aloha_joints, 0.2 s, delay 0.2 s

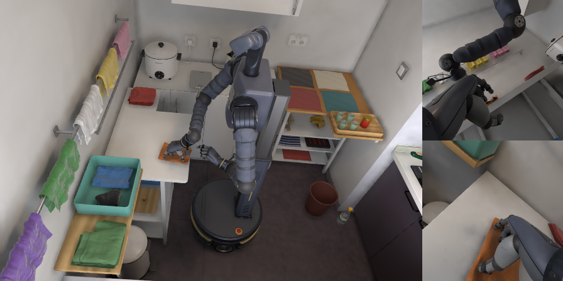R joints 34 3 -86 93 -4 -92 89, 392 97 16, 1 0 -100, 100 -7 1, 61, tips 16 -6 124, 15 97 126, 6 43 74, -10 40 66, -22 39 59. L joints -11 25 -76 80 -127 -73 134, 242 10 -1, 83 -37 -42, -38 17 -91, 34, tips 15 -13 124, 15 -80 125, 7 -44 74, -10 -40 66, -22 -39 60. Torso joints 848. Base. Camera 253 1202 1370, -4 -69 -73, -99 -5 9
[-0.198, 0.442, -1.334, 1.404, -2.209, -1.272, 2.347, 0.35, 0.015, -0.013, 0.124, 0.015, -0.080, 0.125, 0.007, -0.044, 0.074, -0.010, -0.040, 0.066, -0.022, -0.039, 0.060, 0.586, 0.048, -1.493, 1.616, -0.067, -1.599, 1.549, 0.63, 0.016, -0.006, 0.124, 0.015, 0.097, 0.126, 0.006, 0.043, 0.074, -0.010, 0.040, 0.066, -0.022, 0.039, 0.059, 0.848, 0.000, 0.000, 0.000]

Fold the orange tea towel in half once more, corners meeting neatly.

[-0.196, 0.441, -1.335, 1.403, -2.211, -1.273, 2.348, 0.36, 0.015, -0.013, 0.124, 0.015, -0.080, 0.125, 0.006, -0.044, 0.073, -0.010, -0.040, 0.065, -0.021, -0.039, 0.060, 0.593, 0.047, -1.485, 1.595, -0.060, -1.582, 1.541, 0.61, 0.016, -0.003, 0.125, 0.016, 0.099, 0.125, 0.006, 0.043, 0.075, -0.010, 0.040, 0.066, -0.021, 0.039, 0.059, 0.848, 0.000, 0.000, 0.000]
